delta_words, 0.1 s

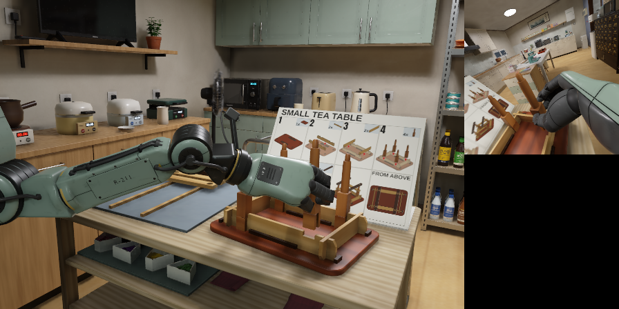R 161 235 718, 54 54 65, 79 -6 -61, 21, tips 20 36 148, 31 77 150, 8 76 150, -13 52 68. Base. Camera 381, 0 22 98, 100 -2 0

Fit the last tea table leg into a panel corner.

R right 1 down 8 near 2 cw 1 close 14t501514496i499494498m500493497r500500500 B500500500
